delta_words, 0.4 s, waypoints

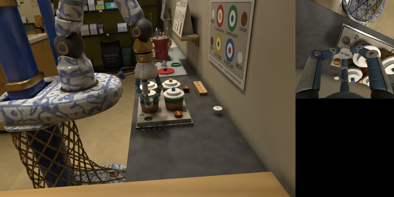R -27 332 692, 0 100 0, 14 0 99, 30, tips 0 -22 146, 21 12 146, -20 12 146. Base. Camera 453, -4 43 90, 100 9 0

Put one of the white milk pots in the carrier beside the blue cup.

R left 8 down 44 away 1 tipaway 0 close 15t500509497i489494495m512493494 B500500500
